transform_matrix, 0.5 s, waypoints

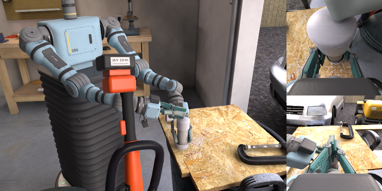R 639 75 897, 60 75 -29, 78 -63 0, 0. L 641 86 782, 60 -47 -65, -64 -77 -2, 45. Camera 1132 -566 1333, -68 62 -41, 69 72 -4
right matrix: 0.183 0.779 0.599 0.639 0.222 -0.627 0.747 0.075 0.958 -0.004 -0.288 0.897; gripper: 0.000
left matrix: 0.486 -0.638 0.598 0.641 -0.427 -0.770 -0.475 0.086 0.763 -0.025 -0.646 0.782; gripper: 0.045

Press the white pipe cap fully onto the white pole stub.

right matrix: 0.194 0.774 0.603 0.638 0.240 -0.634 0.735 0.075 0.951 0.002 -0.309 0.880
left matrix: 0.493 -0.639 0.590 0.642 -0.425 -0.769 -0.478 0.086 0.759 -0.015 -0.650 0.781; gripper: 0.030
